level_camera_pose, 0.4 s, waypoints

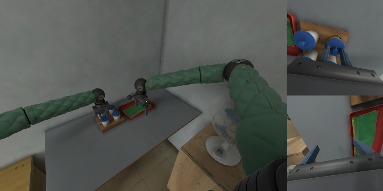R -15 579 631, 0 100 0, -58 0 81, 110. L -298 642 609, 0 100 0, -81 0 -58, 32. Base. Camera 743, 0 58 81, 100 0 0
R496645408500600500442500581110 L425661402500600500419500442032 B500500500

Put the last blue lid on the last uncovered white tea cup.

R496645408501600500441501581110 L425653401500600500419500442040
